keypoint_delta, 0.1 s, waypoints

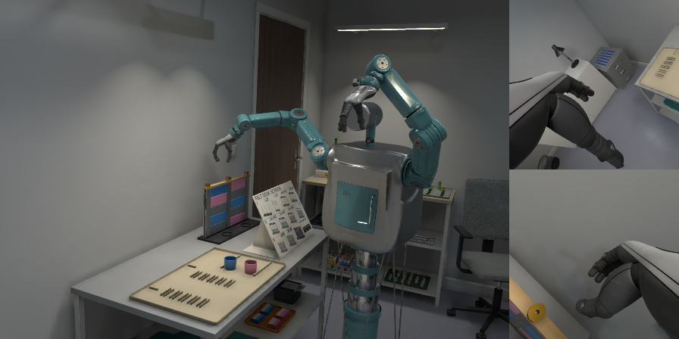R -151 386 2300, 0 100 0, -94 0 33, 43, tips 15 18 124, 21 76 125, 4 75 125. L 324 126 1481, 0 100 0, 71 0 70, 96, tips 15 12 123, 21 -106 124, 4 -106 125. Base. Camera 750, 1 18 98, 100 -4 0

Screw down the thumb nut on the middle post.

R518486458505500543496500456t500499500i500500500m500500500 L500500500499501500499500500 B500500500
